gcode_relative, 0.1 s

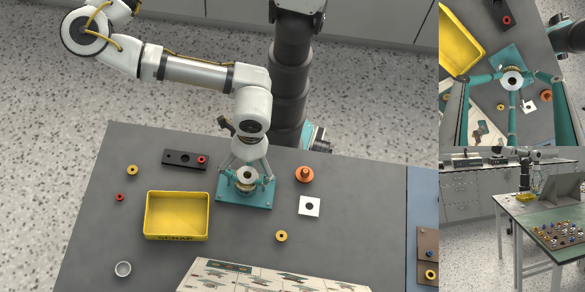R 373 -6 872, 0 0 -100, -63 77 0, 46, tips 0 -29 198, 26 16 199, -25 15 199. Base. Camera 941 133 2065, -46 -17 -87, -33 94 -1

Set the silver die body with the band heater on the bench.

G91 G1 X0.0 Y-0.2 Z0.5 A0.0 B0.0 C0.0 S30.8
M100 (thumb) 0.0 1.0 -1.0
M100 (index) -1.0 -1.0 -1.0
M100 (middle) 2.0 -1.0 -1.0
